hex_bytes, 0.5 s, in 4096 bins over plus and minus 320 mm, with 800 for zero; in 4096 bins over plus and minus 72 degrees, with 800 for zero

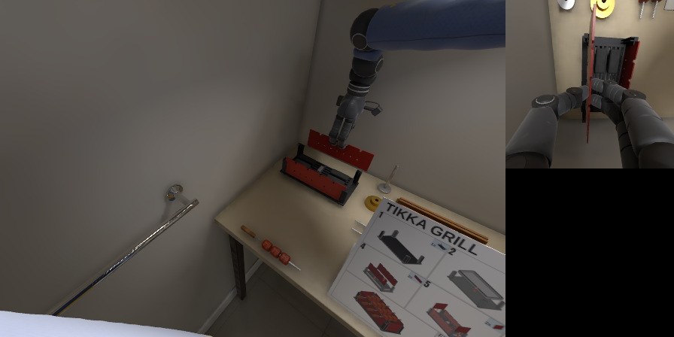R 307 491 651, -4 100 -5, -65 -7 -76, 0, tips 0 -10 176, 15 9 178, -15 9 177. Base. Camera 661, 0 69 72, 100 0 0

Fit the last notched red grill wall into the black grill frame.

77881081B7F98067E2FFF800800800800800800800800800800800800
